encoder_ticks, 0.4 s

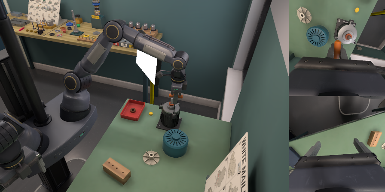R joints 2 -6 -1 117 -22 69 5, 318 -289 1081, 0 0 -100, 0 100 0, 110. L joints 9 32 -8 71 -16 73 9, 530 387 1042, 0 0 -100, -35 94 0, 16. Torso joints 549. Camera 841 -414 1751, -41 66 -63, 85 52 0
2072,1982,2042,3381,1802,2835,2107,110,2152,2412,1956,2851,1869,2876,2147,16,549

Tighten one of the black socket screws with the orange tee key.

2072,1982,2042,3381,1803,2835,2107,110,2075,2421,1827,2853,1947,2865,2731,0,549
